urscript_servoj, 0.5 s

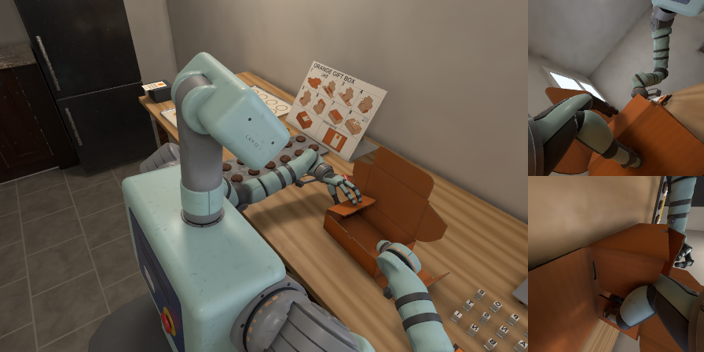R joints 41 41 -46 109 42 -59 -18, 536 -93 26, 74 -17 -65, 14 99 -10, 0, tips 13 27 103, 18 38 104, 4 37 101. L joints 41 18 1 66 139 -107 -46, 521 95 87, -2 -78 -62, 2 62 -78, 74, tips 13 4 104, 17 -79 107, 3 -85 105. Torso joints 261. Base. Camera -104 -369 757, 45 66 -61, 82 -57 0
servoj([0.7083, 0.7098, -0.8104, 1.9056, 0.7265, -1.0289, -0.3113]) # right
rq_move(255) # right
set_thumb([0.013, 0.027, 0.103]) # right
set_index([0.018, 0.038, 0.104]) # right
set_middle([0.004, 0.037, 0.101]) # right
servoj([0.7130, 0.3068, 0.0142, 1.1513, 2.4294, -1.8598, -0.8061]) # left
rq_move(21) # left
set_thumb([0.013, 0.004, 0.104]) # left
set_index([0.017, -0.079, 0.107]) # left
set_middle([0.003, -0.085, 0.105]) # left
set_torso([0.261])
set_base([0.000, 0.000, 0.0000])

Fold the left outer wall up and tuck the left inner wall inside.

servoj([0.6872, 0.7044, -0.8103, 1.9025, 0.6769, -0.9994, -0.3216]) # right
set_thumb([0.014, 0.044, 0.097]) # right
set_index([0.016, 0.029, 0.099]) # right
set_middle([0.005, 0.030, 0.096]) # right
servoj([0.7172, 0.3107, -0.0128, 1.1254, 2.3561, -1.8578, -0.8342]) # left
rq_move(26) # left
set_thumb([0.013, 0.003, 0.105]) # left
set_index([0.018, -0.087, 0.105]) # left
set_middle([0.003, -0.075, 0.105]) # left
set_base([0.000, 0.000, -0.0003])
